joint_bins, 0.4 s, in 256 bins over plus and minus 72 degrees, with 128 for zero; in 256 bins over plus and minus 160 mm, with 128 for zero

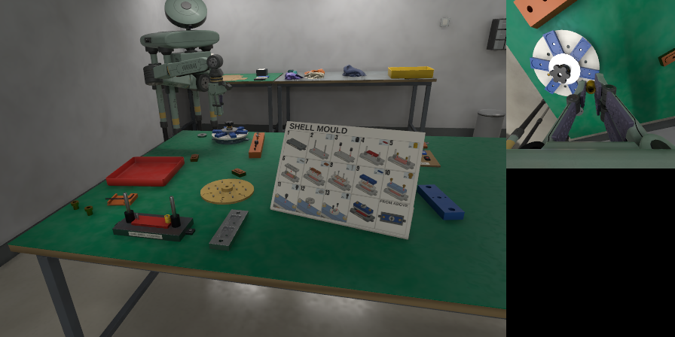R joints 73 102 -75 114 -72 98 22, 638 -101 177, 0 0 -100, 37 -93 0, 13. Torso joints 607. Base. Camera 2150 -929 552, -77 52 -38, 57 82 -5

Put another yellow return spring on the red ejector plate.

128 128 128 128 128 128 128 0 128 100 84 132
